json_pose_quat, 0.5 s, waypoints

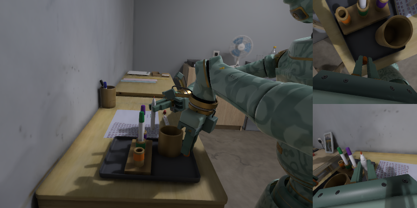R 623 101 123, 66 72 -18, 74 -68 0, 14. L 479 259 80, 16 -5 -99, -35 -94 -1, 14. Base. Camera 454 729 358, 23 -92 -32, -96 -27 6
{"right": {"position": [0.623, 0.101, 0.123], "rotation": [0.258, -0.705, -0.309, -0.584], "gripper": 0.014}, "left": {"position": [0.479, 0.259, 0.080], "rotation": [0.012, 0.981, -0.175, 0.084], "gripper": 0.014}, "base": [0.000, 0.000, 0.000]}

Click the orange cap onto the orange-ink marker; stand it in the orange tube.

{"right": {"position": [0.623, 0.100, 0.123], "gripper": 0.000}, "left": {"position": [0.584, 0.146, 0.192], "rotation": [0.027, 0.951, -0.296, 0.081], "gripper": 0.000}}
